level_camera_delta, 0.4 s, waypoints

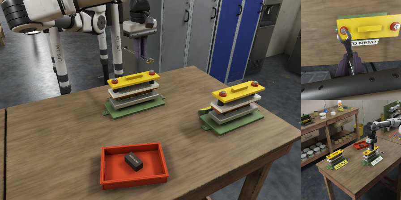R -32 309 783, 1 100 -1, -80 0 -60, 14. Base. Camera 1343, 1 55 84, 100 -1 0

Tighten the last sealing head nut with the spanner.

R475529483500452501493 B500500500
